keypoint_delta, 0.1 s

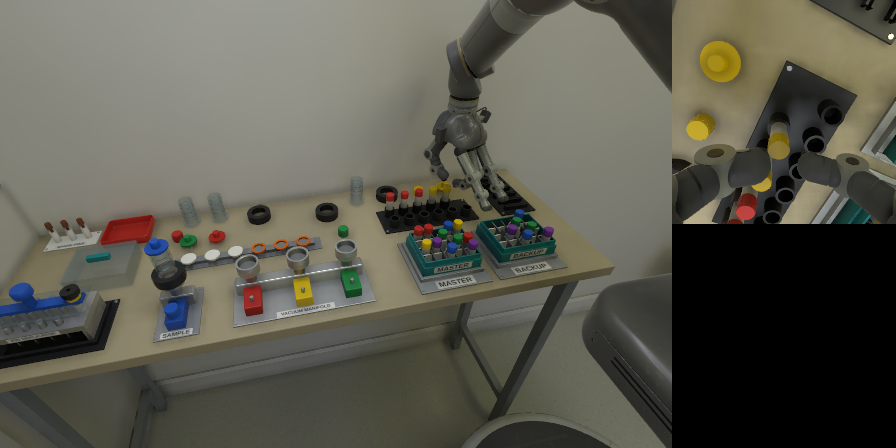R 254 479 748, 1 100 -1, 56 -2 -83, 18, tips 0 -22 158, 30 121 160, 0 20 160, -30 125 157. Base. Camera 554, -2 62 78, 100 4 0

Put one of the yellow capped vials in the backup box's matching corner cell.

R500512500501500500496502507t500500500i500505496m500499500r500500500
